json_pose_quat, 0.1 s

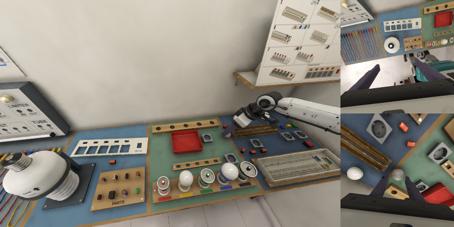R 522 -363 45, 25 16 -96, -54 84 0, 58. L 268 350 450, 0 0 -100, 0 -100 0, 128. Base. Head -6 43. Camera 153 -8 548, 73 -7 -68, -10 -99 0
{"right": {"position": [0.522, -0.363, 0.045], "rotation": [0.143, -0.277, 0.949, 0.041], "gripper": 0.058}, "left": {"position": [0.268, 0.350, 0.450], "rotation": [0.000, -1.000, -0.001, 0.000], "gripper": 0.128}, "base": [0.000, 0.000, 0.000], "head": [-0.100, 0.751]}

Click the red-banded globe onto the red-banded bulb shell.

{"right": {"position": [0.522, -0.362, 0.027]}}
